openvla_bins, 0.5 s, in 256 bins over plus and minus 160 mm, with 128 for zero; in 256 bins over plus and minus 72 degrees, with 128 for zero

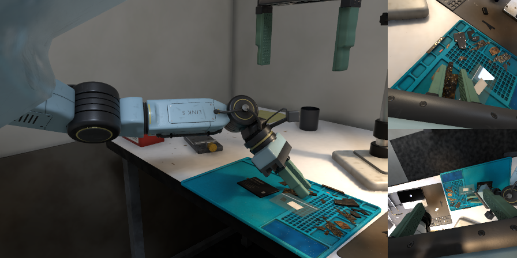R 145 -98 429, 2 96 29, -62 -22 75, 110. L 232 126 657, 65 76 -8, -43 27 -86, 25. Camera 1095, -2 -96 -29

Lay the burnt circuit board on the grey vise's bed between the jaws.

128 128 128 128 128 128 255 127 112 130 128 127 128 45
